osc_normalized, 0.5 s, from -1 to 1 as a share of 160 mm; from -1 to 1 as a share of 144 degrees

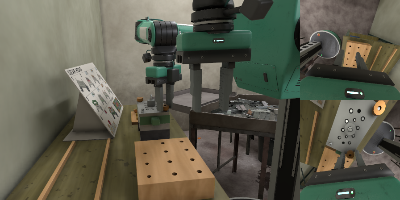R 477 67 972, 0 0 -100, -82 -57 0, 33. L 456 329 1044, -1 0 -100, 100 -7 -1, 39. Camera 617 655 1141, -15 -96 -24, -99 17 -4

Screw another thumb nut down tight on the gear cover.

[0.003, 0.003, 0.002, 0.000, 0.001, 0.420, 0.40, 0.000, 0.000, 0.000, 0.000, 0.000, 0.000, 0.30]
